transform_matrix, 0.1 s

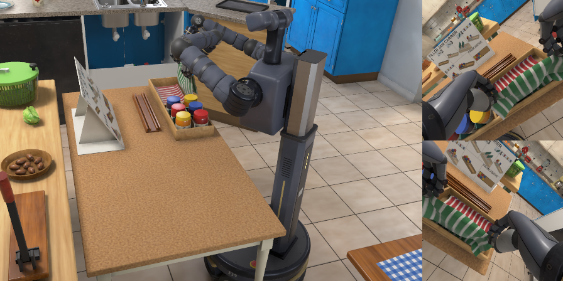R 643 -195 170, -5 5 -100, 56 83 1, 0, tips 15 44 122, 22 55 126, 4 54 124, -13 50 122, -28 52 109. L 503 -81 169, 6 -4 -100, -69 -72 -1, 0, tips 16 -45 122, 22 -57 125, 4 -55 124, -13 -53 122, -28 -54 109. Base. Camera -626 1603 1035, 43 -74 -52, -85 -53 5
right matrix: -0.827 0.559 -0.054 0.643 0.557 0.829 0.049 -0.195 0.073 0.010 -0.997 0.170; gripper: 0.000; thumb: 0.015 0.044 0.122; index: 0.022 0.055 0.126; middle: 0.004 0.054 0.124; ring: -0.013 0.050 0.122; little: -0.028 0.052 0.109
left matrix: 0.719 -0.692 0.057 0.503 -0.691 -0.722 -0.042 -0.081 0.070 -0.009 -0.997 0.169; gripper: 0.000; thumb: 0.016 -0.045 0.122; index: 0.022 -0.057 0.125; middle: 0.004 -0.055 0.124; ring: -0.013 -0.053 0.122; little: -0.028 -0.054 0.109
base: 0.000 0.000 0.000

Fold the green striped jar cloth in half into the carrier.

right matrix: -0.826 0.560 -0.054 0.653 0.559 0.828 0.048 -0.180 0.072 0.009 -0.997 0.152; thumb: 0.017 0.051 0.120; index: 0.021 0.047 0.123; middle: 0.004 0.053 0.124
left matrix: 0.721 -0.691 0.057 0.513 -0.690 -0.723 -0.044 -0.067 0.072 -0.008 -0.997 0.151; thumb: 0.017 -0.052 0.119; index: 0.020 -0.051 0.122; ring: -0.013 -0.054 0.122
